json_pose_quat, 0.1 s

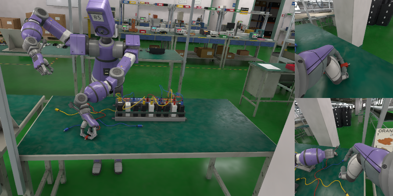R 406 -291 267, -5 63 -77, 100 3 -3, 9, tips 17 30 107, 18 64 108, 6 44 74, -10 40 66. L 676 -67 -4, 44 -21 -87, -42 -91 0, 1, tips 18 -34 105, 19 -58 107, 7 -44 64, -10 -41 56. Base. Camera 1675 100 692, -91 13 -40, 11 99 7
{"right": {"position": [0.406, -0.291, 0.267], "rotation": [0.252, -0.659, -0.673, -0.223], "gripper": 0.009, "thumb": [0.017, 0.030, 0.107], "index": [0.018, 0.064, 0.108], "middle": [0.006, 0.044, 0.074], "ring": [-0.010, 0.040, 0.066]}, "left": {"position": [0.676, -0.067, -0.004], "rotation": [0.055, 0.945, -0.209, 0.246], "gripper": 0.001, "thumb": [0.018, -0.034, 0.105], "index": [0.019, -0.058, 0.107], "middle": [0.007, -0.044, 0.064], "ring": [-0.010, -0.041, 0.056]}, "base": [0.000, 0.000, 0.000]}

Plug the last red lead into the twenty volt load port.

{"right": {"thumb": [0.018, 0.030, 0.107], "middle": [0.006, 0.043, 0.073]}, "left": {"position": [0.675, -0.067, 0.000], "rotation": [0.053, 0.945, -0.212, 0.245], "gripper": 0.000, "thumb": [0.019, -0.045, 0.100], "index": [0.021, -0.047, 0.100], "middle": [0.007, -0.044, 0.063], "ring": [-0.011, -0.042, 0.056]}}
